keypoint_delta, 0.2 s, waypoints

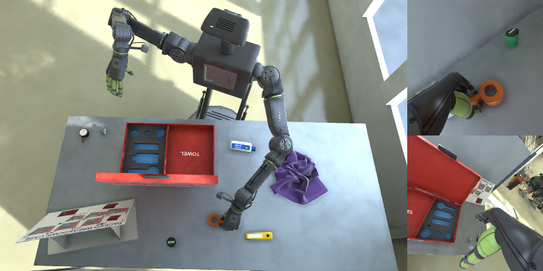R -323 1054 697, 0 100 0, -35 0 -93, 96, tips 15 -12 123, 21 106 124, 4 106 125, -13 107 122, -28 104 102. L 117 1442 159, -22 97 5, 23 0 97, 10, tips 15 -29 125, 15 -64 126, 6 -43 74, -10 -41 66, -21 -39 59. Base. Camera 2278, 2 92 40, 100 -2 0

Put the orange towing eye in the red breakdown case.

R500500500500500500500500500 L500500500497499490502499510t501482494i503519493m500500498r500500498l500500498
